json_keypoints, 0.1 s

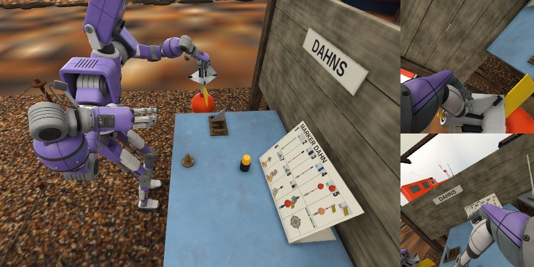R 263 -402 1290, 27 84 -47, 95 -31 0, 96, tips 15 -12 123, 21 106 124, 4 106 125, -13 107 122. L 507 345 1036, 4 30 -95, -100 -4 -6, 0, tips 14 -38 124, 24 -51 125, 4 -50 125, -10 -43 56. Base. Camera 443 -885 1658, 2 71 -71, 100 -4 -2
{"right": {"points": [230.3, -503.1, 1346.3, 207.4, -384.4, 1290.0, 317.8, -420.1, 1289.6], "thumb": [15.0, -12.1, 123.0], "index": [21.1, 105.7, 124.2], "middle": [4.0, 106.4, 125.3], "ring": [-12.5, 106.7, 121.6]}, "left": {"points": [501.7, 309.5, 1150.8, 496.9, 344.8, 1035.8, 516.9, 345.6, 1036.9], "thumb": [13.6, -37.9, 123.7], "index": [23.8, -50.8, 124.9], "middle": [3.8, -50.3, 124.8], "ring": [-10.1, -43.1, 55.8]}, "base": [0.0, 0.0, 0.000]}

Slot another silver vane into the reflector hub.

{"right": {"points": [230.0, -502.9, 1346.5, 207.1, -384.2, 1290.2, 317.5, -419.9, 1289.8], "thumb": [14.9, -12.0, 123.1], "index": [21.1, 105.6, 124.3], "ring": [-12.6, 106.7, 121.6]}, "left": {"points": [502.0, 310.5, 1150.9, 497.1, 345.1, 1035.6, 517.3, 346.0, 1036.8], "thumb": [14.7, -57.2, 115.9], "index": [21.1, -41.4, 120.8], "middle": [4.9, -39.5, 118.1], "ring": [-10.0, -43.1, 55.8]}, "base": [0.0, 0.1, 0.000]}
